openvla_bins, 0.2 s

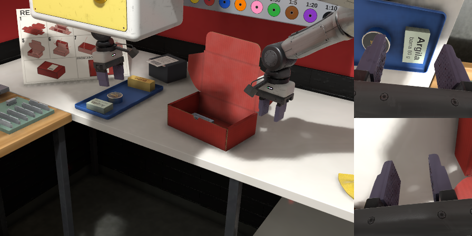R 271 -14 1308, -3 89 45, -74 -33 59, 40. L -222 -131 1543, 9 92 37, -56 36 -75, 65. Camera 701, 3 -89 -45

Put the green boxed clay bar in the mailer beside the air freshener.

128 128 128 128 128 128 108 100 135 140 129 124 128 176
